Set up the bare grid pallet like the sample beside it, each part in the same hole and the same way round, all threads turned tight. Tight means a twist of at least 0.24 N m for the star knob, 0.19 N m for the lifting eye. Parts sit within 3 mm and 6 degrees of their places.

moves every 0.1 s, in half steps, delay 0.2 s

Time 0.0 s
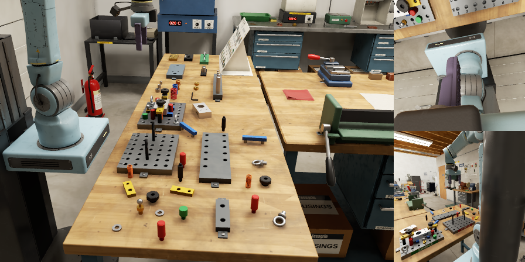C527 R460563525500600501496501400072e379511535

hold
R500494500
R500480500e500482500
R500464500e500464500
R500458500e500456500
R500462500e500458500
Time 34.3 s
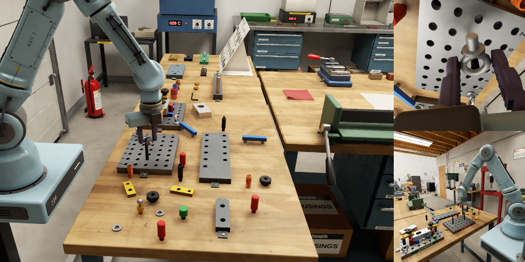C527 R468629487501600498411500454033e418514477

R501514499475500485500
R503508494486500492500
R504490493494500497500
R504460493
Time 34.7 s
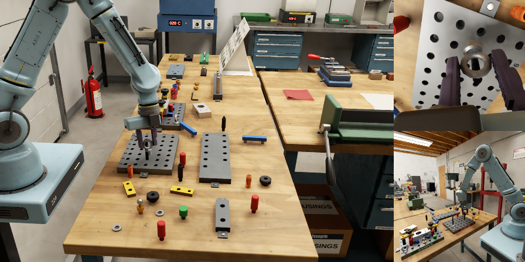C527 R468633487511597480411500453033e416517490

R501434499500496500500
R501428499503484503500
R507442501507468504500
R517478499509450508500
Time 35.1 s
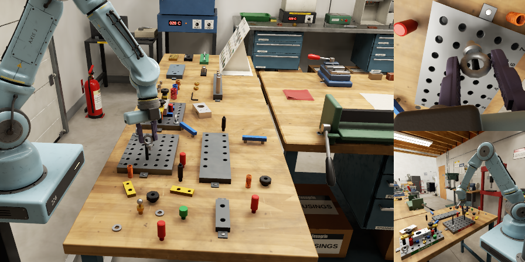C527 R469626485512597478412500452033e411514488

R525514496512438511500
R532540495512432514500
R534552493510430515500
R530562495508432515500
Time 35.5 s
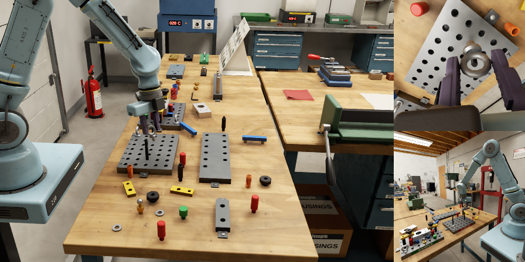C527 R472620485513599488433500426033e411511479

R524564495506436514500
R514556497503444511500
R507538498502460510500
R500518500500480506500
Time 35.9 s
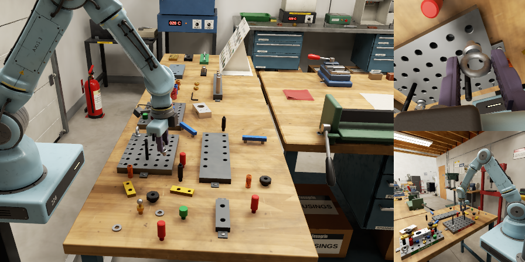C527 R479633484504600499477500403033e427519471

hold
hold
hold
R500498500499500501500
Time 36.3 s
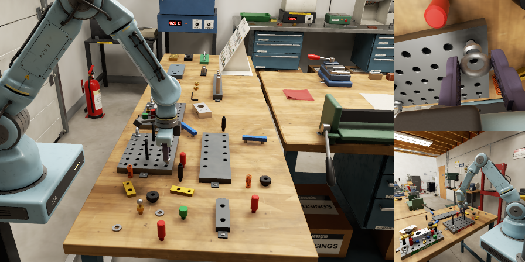C527 R479638484500600500496500400033e433522469

R499498501495498509500
R497500503492496514500
R497500503489494517500
R497500500491494516500
R499504501
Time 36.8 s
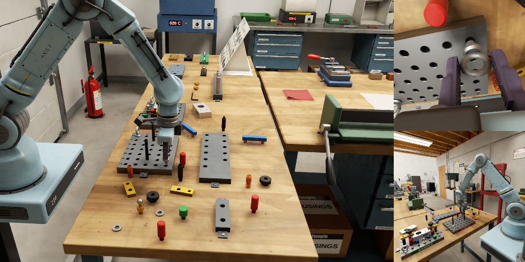C527 R479638484494600497498497400033e434523470

R500508500
R500510500
R500510500
R500510500
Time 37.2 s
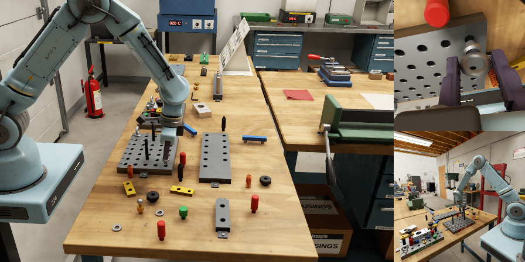C527 R479639484487599493501493400033e436525472

R500508500
R500508500
R500508500
R500510500
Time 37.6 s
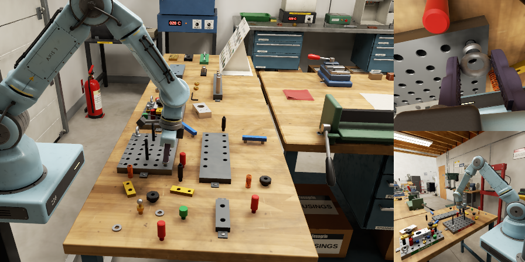C527 R479641484487599493501493400033e437527472

R500508500
hold
hold
R500500500
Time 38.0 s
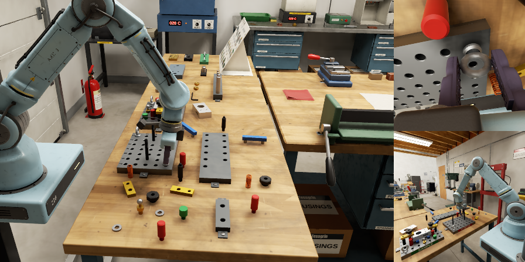C527 R479643484488599493501493400033e438527473

hold
hold
hold
R500500500500500500514
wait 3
R500500500501502499500
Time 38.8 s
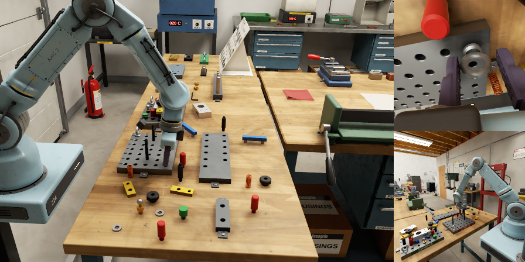C527 R479643484488599492501493400044e438527473

R499502507508508486500
R500502511516512474500
R516500504511510480500
R531500490
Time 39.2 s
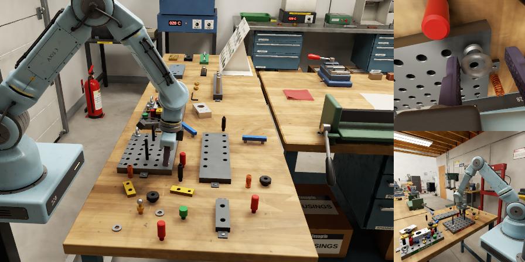C527 R479643485492600495498495400047e437526472

R522502471501500499500
R500500453
R490500452
R488500466
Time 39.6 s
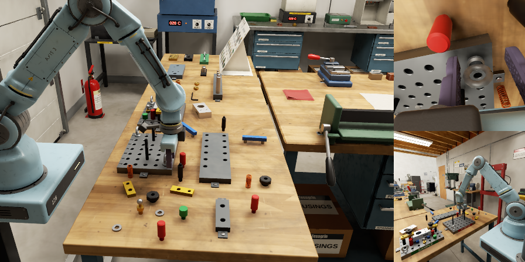C527 R483643483500600500494500400047e437526469

R482500481
R474500492
R466502501
R466500507
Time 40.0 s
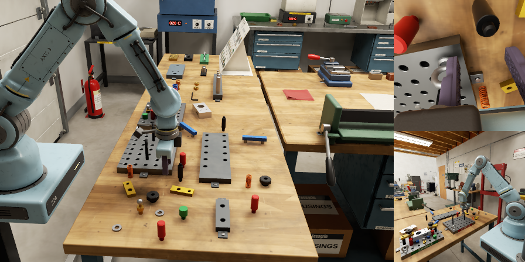C527 R480643475501600501494501400047e436524464

R478500518
R490500529
R501500534
R510500534
